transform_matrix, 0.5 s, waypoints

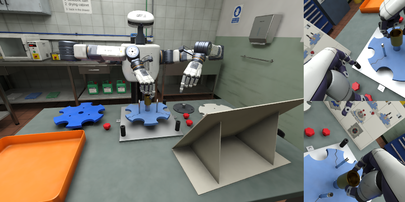R 510 -8 136, 1 0 -100, 86 50 0, 17, tips 15 25 124, 15 71 125, 6 43 68, -10 40 60, -21 40 54. L 529 177 180, -10 -15 -98, -82 57 0, 54, tips 15 1 124, 15 -94 126, 6 -43 74, -10 -41 66, -21 -39 59. Base. Camera 1155 -106 420, -88 17 -44, 17 98 3
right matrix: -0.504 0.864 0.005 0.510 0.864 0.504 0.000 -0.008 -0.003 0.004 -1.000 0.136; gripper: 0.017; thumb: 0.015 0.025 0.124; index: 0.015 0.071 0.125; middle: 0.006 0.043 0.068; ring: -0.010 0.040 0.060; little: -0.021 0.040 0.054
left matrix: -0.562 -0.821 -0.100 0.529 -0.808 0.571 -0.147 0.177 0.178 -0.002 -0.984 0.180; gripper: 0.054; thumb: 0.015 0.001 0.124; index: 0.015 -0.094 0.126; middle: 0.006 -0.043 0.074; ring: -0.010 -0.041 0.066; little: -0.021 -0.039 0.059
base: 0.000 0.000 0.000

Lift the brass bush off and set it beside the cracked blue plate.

right matrix: -0.709 0.705 0.003 0.455 0.705 0.709 0.001 -0.070 -0.002 0.003 -1.000 0.203; gripper: 0.002; thumb: 0.016 0.044 0.119; index: 0.017 0.051 0.119; middle: 0.006 0.044 0.063; ring: -0.011 0.042 0.056; little: -0.021 0.041 0.051
left matrix: -0.562 -0.821 -0.100 0.529 -0.808 0.571 -0.147 0.177 0.177 -0.002 -0.984 0.180; ring: -0.010 -0.040 0.065
